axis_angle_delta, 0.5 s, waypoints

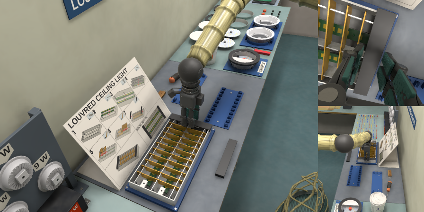R 714 1 65, 0 0 -100, -12 -99 0, 38. Camera 515 742 812, 31 -69 -66, -94 -34 -8

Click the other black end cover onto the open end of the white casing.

position: -2.5 2.0 2.3; rotation: 0.01 0.00 -1.00 13.6
